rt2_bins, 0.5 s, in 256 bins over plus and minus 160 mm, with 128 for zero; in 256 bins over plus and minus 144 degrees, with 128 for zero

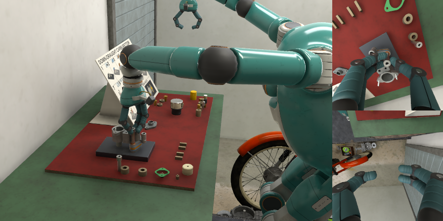R 540 -526 297, 1 0 -100, 100 1 1, 42, tips 0 -30 129, 12 29 130, -12 29 130. L 593 275 114, 0 0 -100, 50 86 0, 7, tips 0 13 145, 12 -9 145, -12 -13 146. Base. Camera 303 1259 610, 17 -91 -39, -98 -19 2

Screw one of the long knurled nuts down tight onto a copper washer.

0 128 128 128 128 128 128 170 128 128 128 128 128 128 128 128 128 132 130 128 128 128 73 255 128 129 129 128 127 128 128 127 128 128 128 128
